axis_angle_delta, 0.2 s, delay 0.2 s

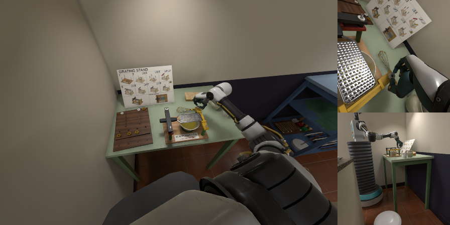R 466 -463 983, 0 -1 -100, 97 23 -1, 7, tips 17 30 108, 18 60 108, 7 44 65, -10 42 57, -22 41 52. Base. Head -26 49. Camera 61 -40 1548, 59 -28 -75, -43 -90 0

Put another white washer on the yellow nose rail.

position: -0.1 0.0 -1.6; gripper: 0.0; thumb: 0.0 0.3 -0.2; index: 0.1 -0.5 -0.2; middle: 0.0 0.0 0.0; ring: 0.0 0.0 0.0; little: 0.1 -0.1 0.1
base: 0.0 0.0 0.0
